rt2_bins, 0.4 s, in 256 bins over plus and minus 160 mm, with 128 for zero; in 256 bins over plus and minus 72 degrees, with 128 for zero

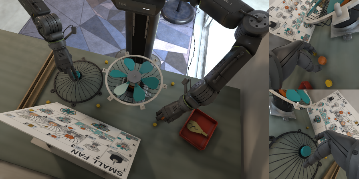R 480 -192 101, 0 0 -100, 81 58 0, 81, tips 13 -11 103, 20 88 105, 6 90 105, -8 34 55, -18 33 50. L 557 248 50, 0 0 -100, -60 80 0, 47, tips 13 -10 104, 20 -69 105, 5 -69 105, -8 -33 55, -18 -33 50. Base. Camera 793 144 732, -42 -7 -90, -25 97 4

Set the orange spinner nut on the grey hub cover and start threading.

0 128 128 128 128 128 128 0 128 128 128 128 128 128 128 128 128 128 128 128 128 128 128 127 125 117 128 128 128 107 128 128 128 128 128 128 128 128 128 128 128 128 128 128 128 128 128 128
